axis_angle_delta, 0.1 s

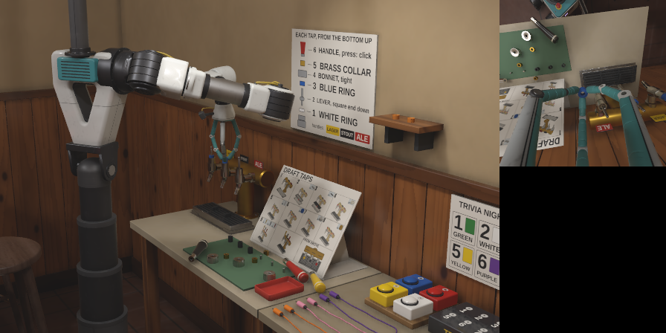R 486 -207 302, 10 3 -99, 93 35 10, 16, tips 0 -15 199, 12 7 200, -12 6 200. Base. Camera -1595 -1310 882, 87 42 -25, 43 -90 0

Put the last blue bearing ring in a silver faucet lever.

position: 6.6 -0.1 0.3; rotation: 0.01 0.01 1.00 4.5; gripper: 0.1; thumb: 0.0 0.4 -0.1; index: -0.7 -0.3 -0.2; middle: 0.5 -0.3 -0.2
base: 0.0 0.0 0.0
